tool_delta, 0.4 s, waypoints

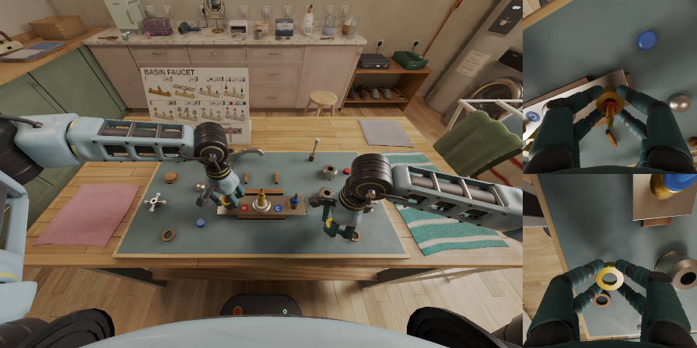R 203 479 200, 0 100 0, 9 0 100, 13, tips 19 -15 130, 19 15 130, -19 17 130, -19 -18 130. L -102 459 269, 0 100 0, -92 0 40, 16, tips 19 16 130, 19 -16 130, -19 -16 130, -19 17 130. Base. Head 0 51. Camera 534, 0 78 63, 100 0 0

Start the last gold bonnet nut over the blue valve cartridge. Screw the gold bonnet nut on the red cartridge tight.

R514508436500500460487t500507497i500488495m500485494r500517492 L500500499500500617484t499491496i500516493m500515493r500484493 B500500500
